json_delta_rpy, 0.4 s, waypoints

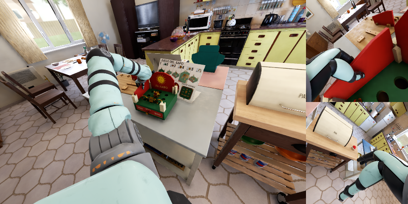R 444 -120 534, 0 0 -100, 100 0 0, 81, tips 13 -10 103, 18 89 104, 3 90 105. L 282 763 157, 16 13 -98, 50 -87 -3, 3, tips 12 -31 105, 17 -47 105, 3 -46 105. Base. Head 64 36. Camera 100 81 574, 27 72 -63, 89 -44 -12

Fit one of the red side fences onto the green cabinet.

{"right": {"position": {"x": -0.2, "y": -0.5, "z": 0.0}, "rotation": {"roll": 0.0, "pitch": -0.1, "yaw": 0.0}, "thumb": {"thumb_x": 0.0, "thumb_y": 0.1, "thumb_z": 0.0}}, "left": {"position": {"x": 0.2, "y": -0.9, "z": -4.1}, "rotation": {"roll": 0.1, "pitch": -0.1, "yaw": 0.0}, "grip": 0.01, "thumb": {"thumb_x": 0.6, "thumb_y": 0.5, "thumb_z": 0.0}, "index": {"index_x": 0.0, "index_y": -0.1, "index_z": 0.0}}, "base": {"forward": 0.1, "left": -0.1, "turn_left": 0.0}, "head": {"pan": -0.1, "tilt": 0.0}}
